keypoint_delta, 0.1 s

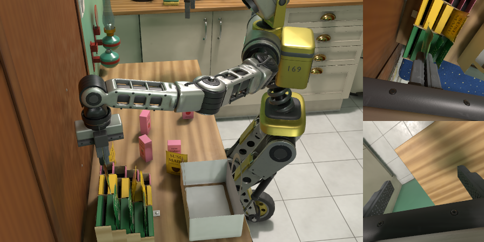R 37 641 1714, 0 100 0, -21 0 -98, 110. L -203 683 769, 0 100 1, 96 -1 28, 2. Base. Camera 949, 0 59 81, 100 0 0

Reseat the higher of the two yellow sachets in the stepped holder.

R500500500 L492527475505500494495500498 B500500500
